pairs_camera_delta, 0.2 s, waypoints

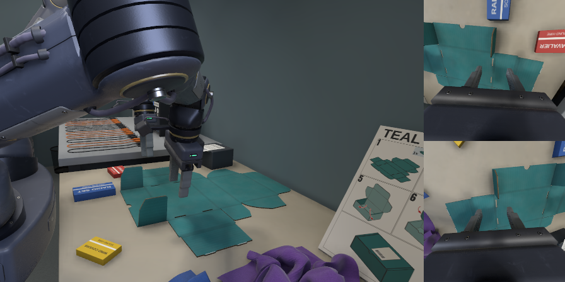R -78 100 630, -15 90 41, -45 -43 78, 56. L -209 38 868, 6 100 2, -47 1 88, 56. Base. Camera 350, 4 -97 -23

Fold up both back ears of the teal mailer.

R: position x=+50 y=+10 z=+7 rotation rx=-3.6 ry=+0.3 rz=-2.0 grip=-1 | L: position x=+32 y=+2 z=+41 rotation rx=+3.9 ry=-0.2 rz=+1.7 | base forward=+0 left=+0 turn_left=+0.0
